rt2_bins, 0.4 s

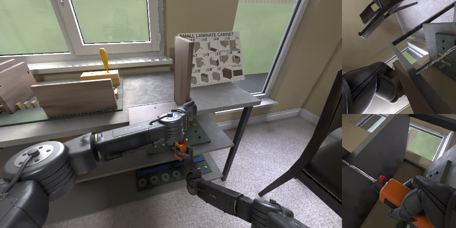R 628 -197 544, 70 62 35, 63 -77 10, 25, tips 13 11 105, 17 55 106, 4 43 100, -11 41 96, -24 48 90. L 618 -210 772, 98 0 -20, 0 100 1, 9, tips 13 -26 104, 18 -48 105, 0 -48 104, -10 -48 102, -24 -48 92. Base. Head -16 34. Camera 139 -25 1086, 80 -22 -56, -27 -96 0

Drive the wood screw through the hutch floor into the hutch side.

0 128 128 128 128 128 128 222 128 128 128 128 128 128 128 128 128 128 128 128 128 128 128 128 127 124 128 128 128 255 128 128 128 128 128 128 128 128 128 128 128 128 128 128 128 128 128 128 128 128
